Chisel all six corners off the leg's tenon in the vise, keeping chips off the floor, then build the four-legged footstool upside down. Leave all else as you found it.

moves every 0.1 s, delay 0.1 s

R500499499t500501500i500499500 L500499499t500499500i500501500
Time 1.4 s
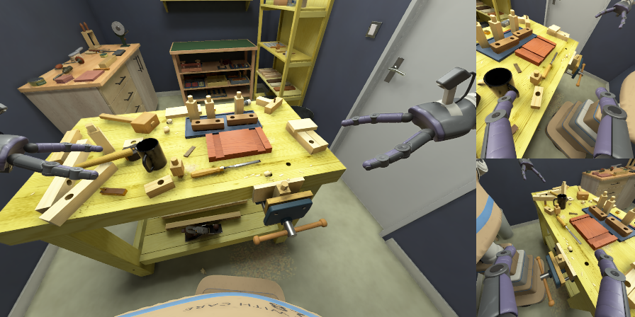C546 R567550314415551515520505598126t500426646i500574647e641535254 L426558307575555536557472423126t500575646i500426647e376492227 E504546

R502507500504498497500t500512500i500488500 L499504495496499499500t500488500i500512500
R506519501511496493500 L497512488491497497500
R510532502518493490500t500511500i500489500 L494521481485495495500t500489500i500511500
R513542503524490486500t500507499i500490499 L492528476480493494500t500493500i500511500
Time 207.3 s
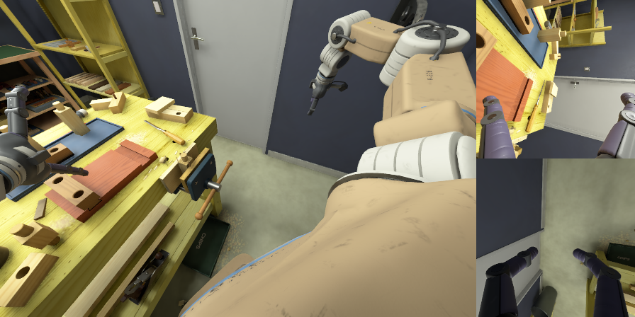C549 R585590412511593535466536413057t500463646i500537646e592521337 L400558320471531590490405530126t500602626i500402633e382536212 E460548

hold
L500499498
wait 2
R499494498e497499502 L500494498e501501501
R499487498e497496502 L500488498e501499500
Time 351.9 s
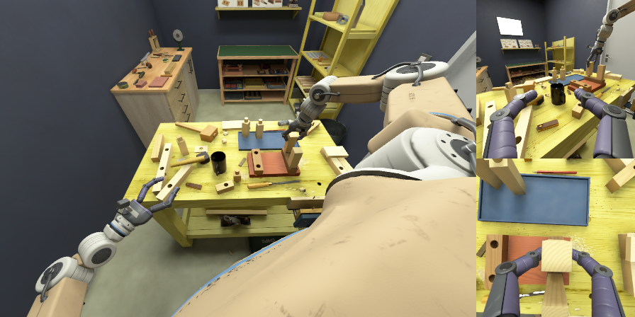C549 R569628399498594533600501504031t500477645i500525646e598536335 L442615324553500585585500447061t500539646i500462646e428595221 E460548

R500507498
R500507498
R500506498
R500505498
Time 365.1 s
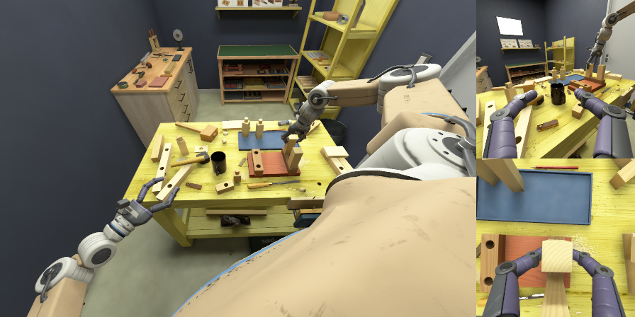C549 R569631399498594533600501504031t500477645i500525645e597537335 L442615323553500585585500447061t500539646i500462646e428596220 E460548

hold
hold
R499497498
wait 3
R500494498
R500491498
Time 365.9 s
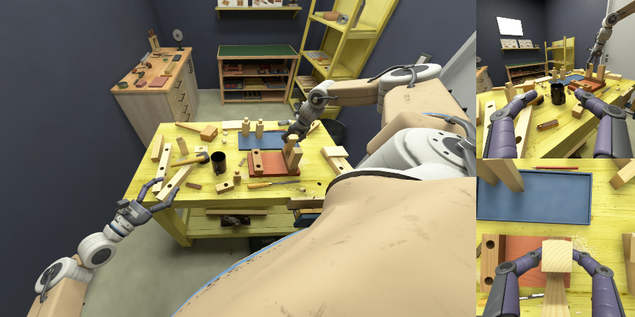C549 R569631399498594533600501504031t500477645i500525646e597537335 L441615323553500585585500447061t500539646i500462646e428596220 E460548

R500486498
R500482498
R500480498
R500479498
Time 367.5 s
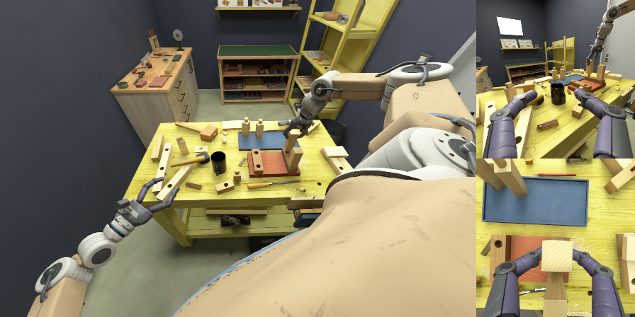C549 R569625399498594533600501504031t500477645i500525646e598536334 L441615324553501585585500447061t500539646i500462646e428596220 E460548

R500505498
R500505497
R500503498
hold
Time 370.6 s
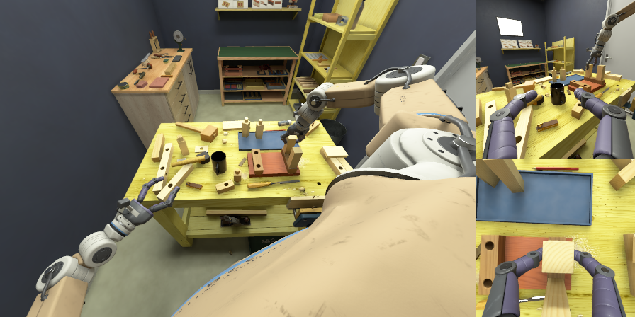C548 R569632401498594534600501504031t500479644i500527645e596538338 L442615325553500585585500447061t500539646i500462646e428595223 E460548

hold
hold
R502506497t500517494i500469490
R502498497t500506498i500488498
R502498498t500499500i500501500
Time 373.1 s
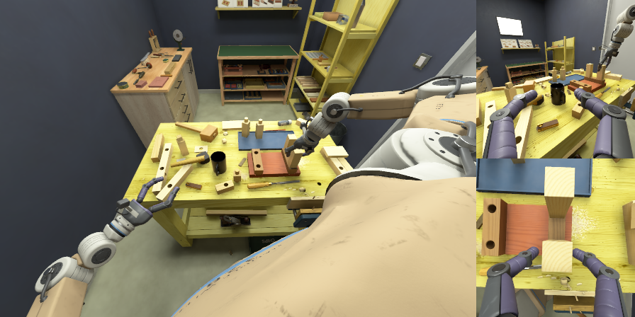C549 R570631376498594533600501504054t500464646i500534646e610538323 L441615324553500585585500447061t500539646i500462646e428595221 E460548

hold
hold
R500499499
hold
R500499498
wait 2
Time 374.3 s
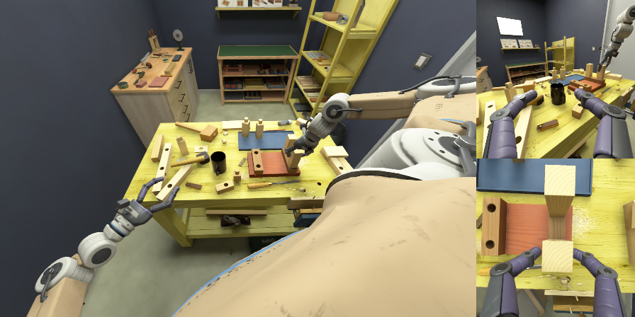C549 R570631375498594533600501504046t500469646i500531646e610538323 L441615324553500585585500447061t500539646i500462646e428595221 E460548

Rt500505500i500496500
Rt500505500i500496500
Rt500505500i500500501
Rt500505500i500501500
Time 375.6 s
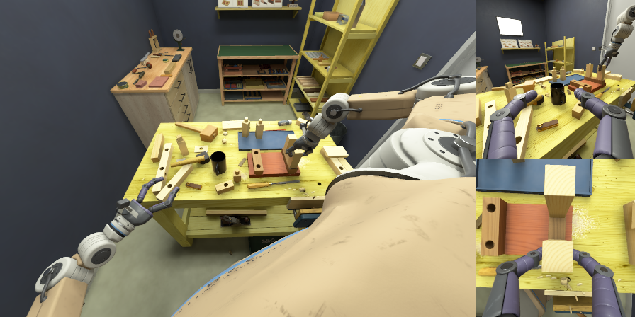C549 R570632375498594533600501504031t500478645i500526646e610538323 L441615324553500585585500447061t500539646i500462646e428595220 E460548

R500494499
R500493499
R499494498
hold
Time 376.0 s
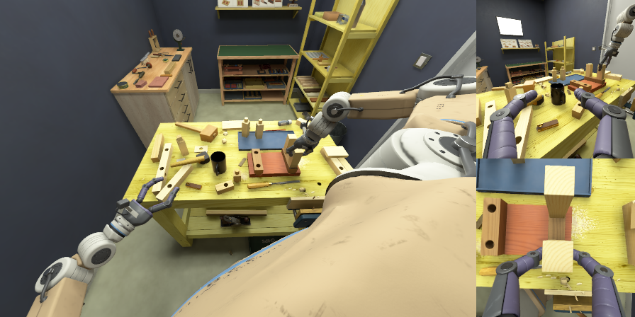C549 R570631375498594533600501504031t500478645i500526646e610538323 L441615323553500585585500447061t500539646i500462646e428595220 E460548

hold
hold
R500499498
R500501498
R500503498
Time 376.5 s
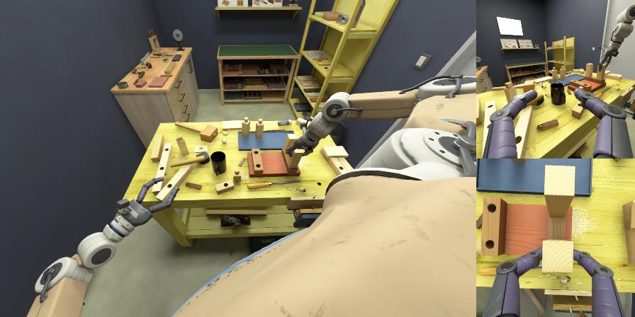C549 R570631375498594533600501504031t500478645i500526646e610538323 L441615323553500585585500447061t500539646i500462646e428596220 E460548

R500505498
R500507498
R501509498
hold
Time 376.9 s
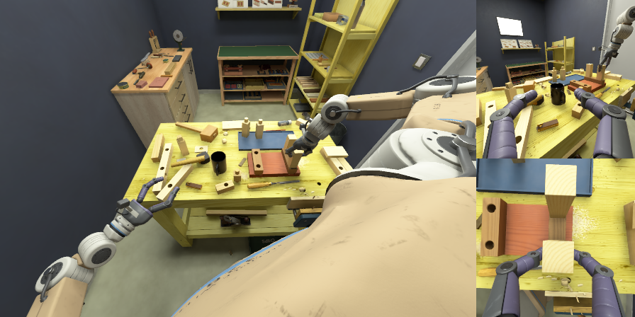C549 R570632376498594534600501504031t500479645i500526646e610538325 L442615324553500585585500447061t500539646i500462646e428595221 E460548

hold
R502503498t500519493i500469489
R502499498t500507498i500489498
R501499498t500499500i500501500
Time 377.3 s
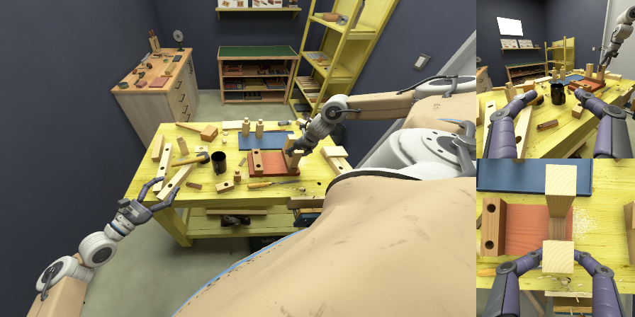C549 R570632376498594533600501504031t500478645i500526646e610538325 L442615324553500585585500447061t500539646i500462646e428595222 E460548

Rt500497500i500503500
Rt500496500i500505500
R501499499t500491500i500507500
R500498505t500490501i500505501
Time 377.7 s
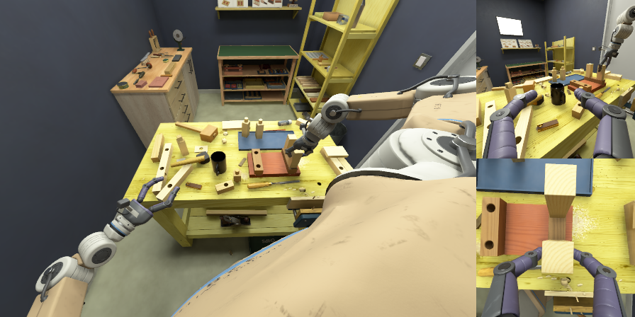C549 R570632376498594533600501504039t500474645i500530646e610538324 L442615324553501585585500447061t500539646i500462646e428595221 E460548

R499497511t500493501i500502501
R499497518t500498501
R498497523i500499500
R498497525
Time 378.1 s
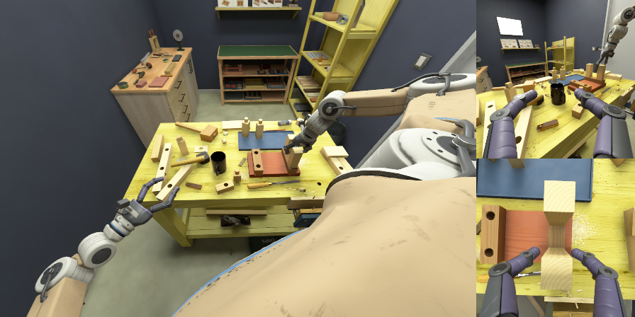C549 R570632382498594533600501504051t500466646i500534647e607538326 L441615324553500585585500447061t500539646i500462646e428595221 E460548

R499497525
R499497525e482497516
R499497523e482496516
R499497519
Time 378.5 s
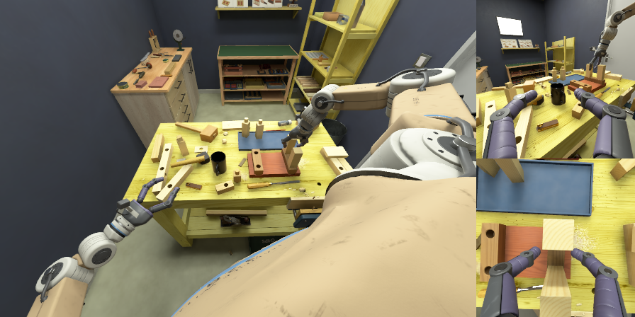C549 R570632393498595532600501504050t500467646i500533647e601538332 L441616324553500585585500447061t500539646i500462646e428596220 E460548

R500497513
R500497506
hold
hold
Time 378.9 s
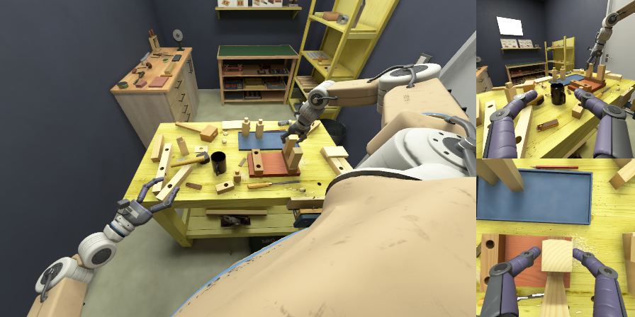C549 R569631399498594533600501504050t500467646i500533647e597537335 L442615323553500585585500447061t500539646i500462646e428596220 E460548

hold
Rt500505500i500495500
hold
Rt500505500i500495500
Rt500505500i500495500
Rt500505500i500495500
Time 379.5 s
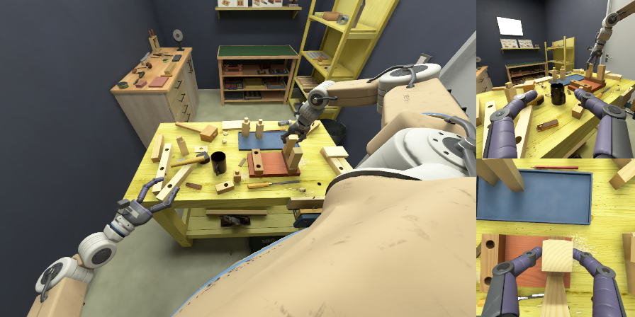C549 R569632399498594533600501504041t500472646i500529647e596537335 L442615324553500585585500447061t500539646i500462646e428595220 E460548

Rt500505500i500495500
Rt500502500i500501500
Rt500510497i500485496
Rt500520492i500470488
Rt500527488i500459481
Ri500461481
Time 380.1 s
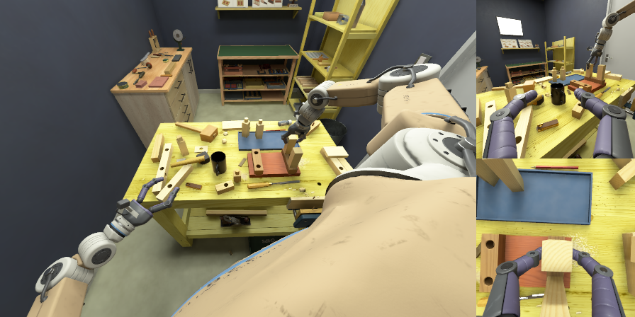C549 R569632399498594533600501504031t500477646i500525646e596537335 L441615324553500585585500447061t500539646i500462646e428595220 E460548

Rt500526488i500461481
Ri500461481
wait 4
R500496499
R500495498
hold
hold
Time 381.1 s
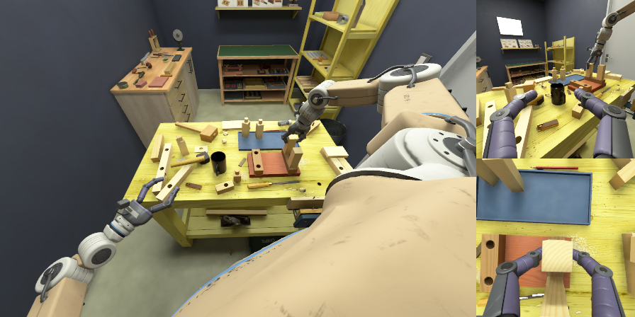C549 R569631399498594533600501504031t500478645i500525646e596537335 L441615323553501585585500447061t500539646i500462646e428595220 E460548

R499497498
hold
hold
R500497498
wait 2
R500499498
R500500498
hold
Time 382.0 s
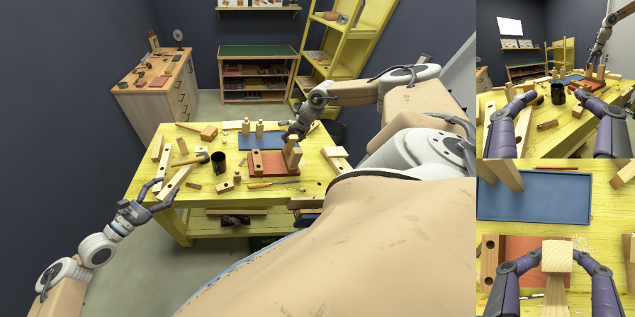C549 R569631399498594533600501504031t500478645i500525646e596537335 L441615323553500585585500447061t500539646i500462646e428595220 E460548

hold
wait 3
R500500498
R500502498
R499502498
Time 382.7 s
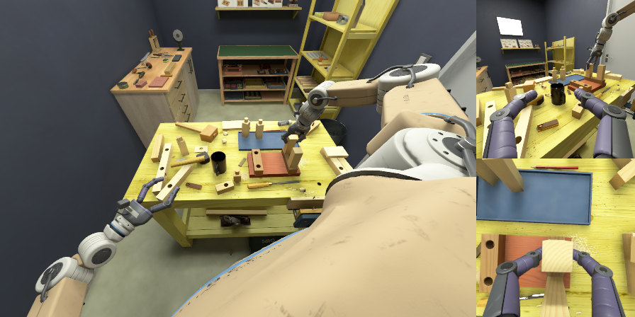C549 R570632399498594533600501504031t500478645i500525646e596537335 L442615324553500585585500447061t500539646i500462646e428595221 E460548

R500502498
hold
hold
R500501498t500513496i500478493 L500498499506500508500
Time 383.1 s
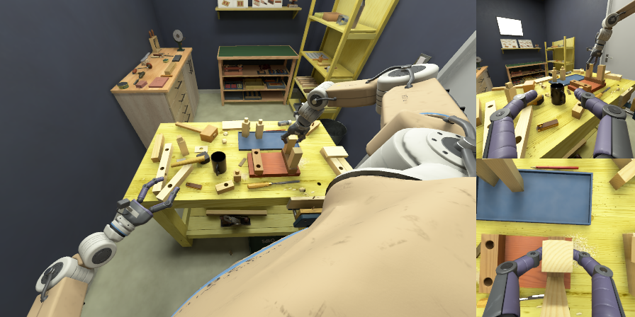C549 R569632399498594533600501504031t500478645i500526646e596537336 L442615324553500585585500447061t500539646i500462646e428595221 E460548

R500500498t500499500i500499500 L500498499512500518500
Rt500498500i500502500 L500498498517500526500
Rt500496500i500504500 L500499498520500532500
R500499498t500490500i500508500 L500498498521500534500
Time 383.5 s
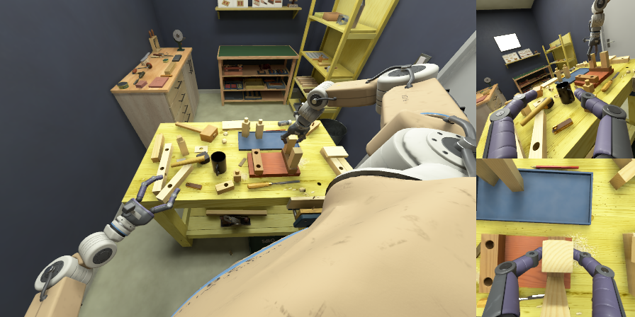C549 R569632399498594533600501504036t500476645i500528647e596537336 L442615324553500585579535450061t500539646i500462646e427595220 E460548

R500496498t500489500i500508500 L500498497522500534500
R500483498t500492500i500505500 L500498497523500535500
R500470498i500501500 L500498497522500535500
R495459501502499500500t500500501 L500498498522500535500
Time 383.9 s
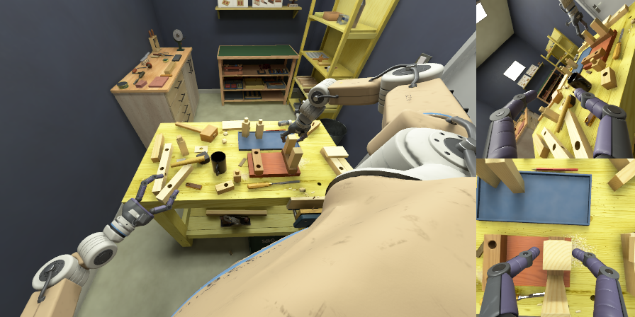C549 R569628399498594533600501504053t500465645i500535647e597537335 L442615323553500585549582470061t500539646i500462646e425596217 E460548

R489454506505499500500 L500498498522500535500
R476465516511498501500 L500498498522500534500
R465479526516497502500 L500499498522500534500
R458487531518496502500 L500499499522500535500
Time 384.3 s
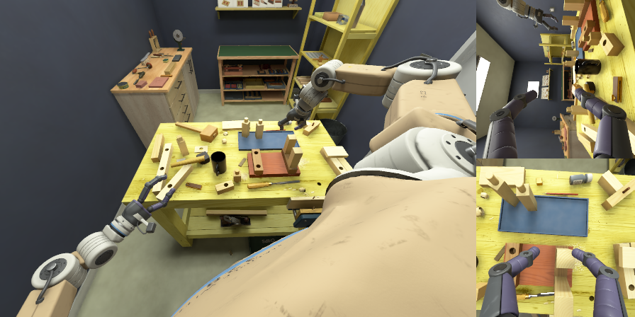C549 R562613405496590543600502507052t500466646i500535647e599534334 L442615324553500585500600500061t500539646i500462646e422596215 E460548

R457489531519496502500 L500499499522499535500
R457489530520496503500e479500513 L500498498522499535500
R458488530520496503500 L501498497521500534500
R457487531520495503500 L501498497518500528500
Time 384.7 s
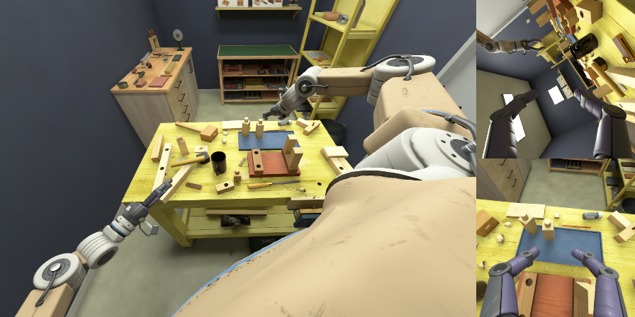C549 R544608419490575565599502513052t500466646i500534647e592534338 L442615324553500585451582530061t500539646i500462646e419596212 E460548

R457489531520495502500 L500499498513500520500
R458490531521496502500 L500499498507500511500
R460490529520496503500
R467491523516496503500
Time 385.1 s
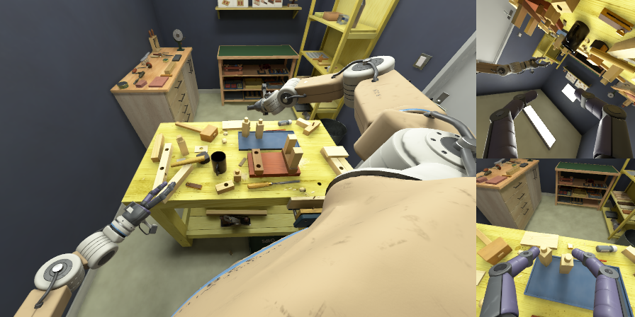C549 R526604433483553583598501519052t500466646i500534647e580536344 L442615323553500585433561542061t500539646i500462646e417595211 E460548

R477493516512497502500
R488495507507498501500
R496497501 L500498498
R500498499501500500500
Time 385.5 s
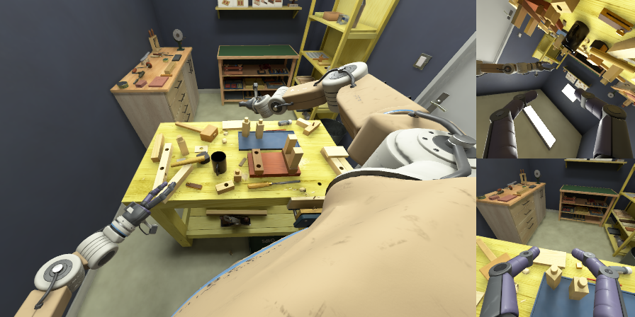C549 R517601440479541589597500523052t500466646i500534647e571541346 L442615323553500585433561542061t500539646i500462646e417595211 E460548

hold
hold
R499500498
R500503497e497508500 L500497498e501505502
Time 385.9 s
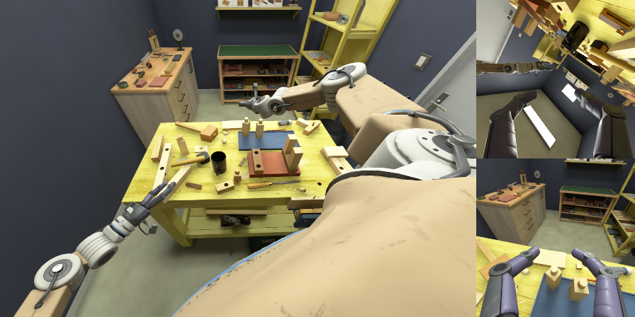C549 R517602440479541589597500523052t500466646i500534647e570541346 L442615323553500585433561542061t500539646i500462646e417595211 E460548

R500508497e499515500 Le501510501
R501512498e500520500 Le499514499
R500513499e499521500 Le498516499
R500515498e499523500 Le498518499
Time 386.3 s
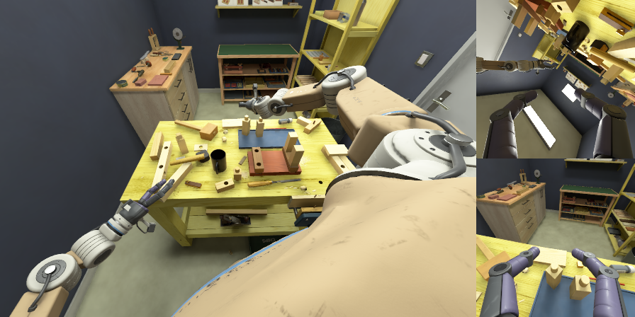C549 R517602440479541589597500523052t500466646i500534647e571541346 L442611323553500585433561542061t500539646i500462646e417595210 E460548

R500517498e499524500 Le497519500
R500517498e499524500 Le497518501
R500516498e499524500 Le497517502
R500515498e499522500 Le497516502
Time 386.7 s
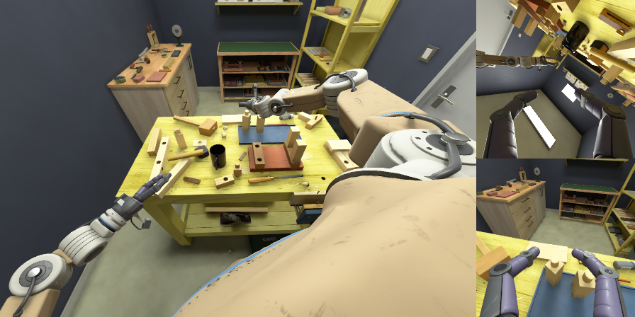C549 R517602440479541589597500523052t500466646i500534647e571543346 L442602323553500585433561542061t500539646i500462646e417595209 E460548

R500513498e499519500 L500499498e498513502
R500510498e498517500 Le498510503
R500506498e498513500 Le498506503
Re498509500
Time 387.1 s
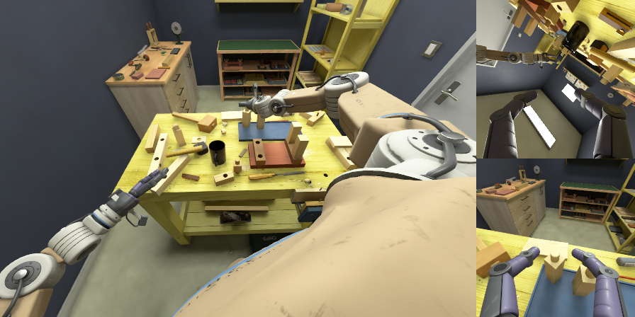C549 R517602440479541589597500523052t500466646i500534647e572544345 L442596323553500585433561542061t500539646i500462646e416595209 E460548

hold
hold
hold
R500499498
Rt500502500i500499500
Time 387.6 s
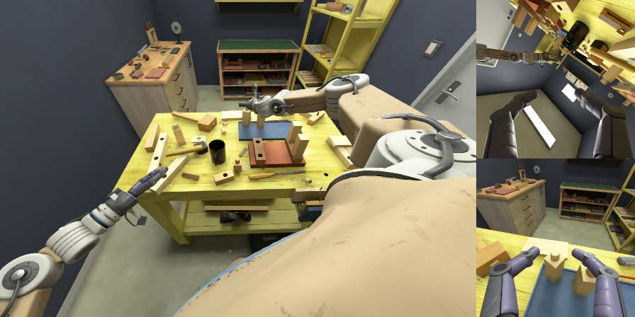C549 R517602440479541589597500523052t500466646i500534647e573546345 L442595323553500585433561542061t500539646i500462646e416596209 E460548

R499504501t500505500i500495500
R497513506t500505500
R496518509t500506500i500495500
R497516508t500506500i500495500
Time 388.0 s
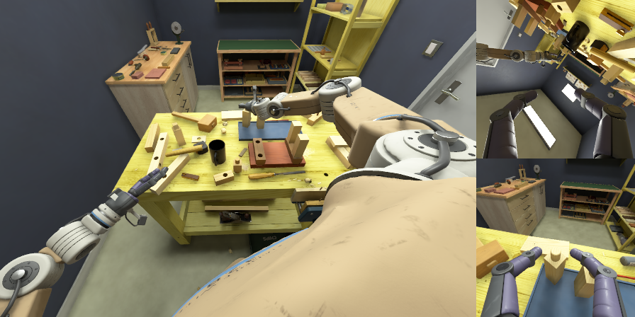C549 R516606442479541589597500523044t500470646i500531647e570548345 L442595323553500585433561542061t500539646i500462646e416596209 E460548

R498514507t500506500i500495500
R499512506t500506500i500495500
R499508503t500506500i500495500
R500502500t500506500i500495500
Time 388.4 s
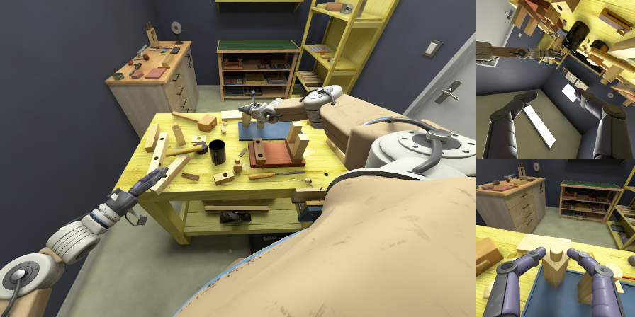C549 R516613446479541589597500523032t500477646i500525647e562553345 L442595323553500585433561542061t500539646i500462646e416596209 E460548

Rt500506500i500495500
Rt500506500i500495500
R500497498t500506500i500495500
Rt500506500i500495500
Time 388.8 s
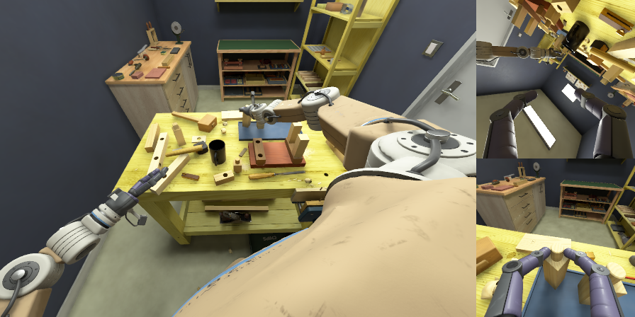C549 R516613447479541589597500523020t500484647i500520647e561554345 L442595323553500585433561542061t500539646i500462646e416596209 E460548

Rt500506497i500490497
R500498498t500516492i500476489
Rt500524486i500463479
Rt500525486i500463479
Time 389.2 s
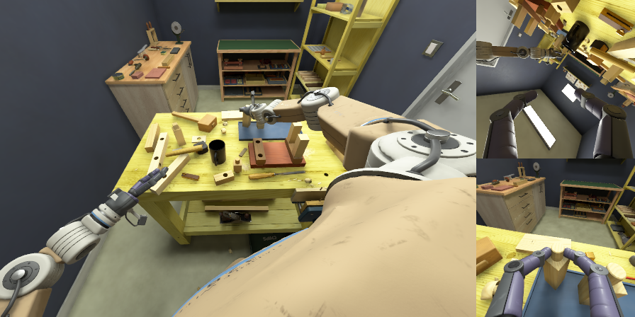C549 R516613447479541589597500523016t500487646i500519646e561554345 L442595323553500585433561542061t500539646i500462646e416596209 E460548

Rt500526486i500463479
Rt500525486
hold
hold
R500496498
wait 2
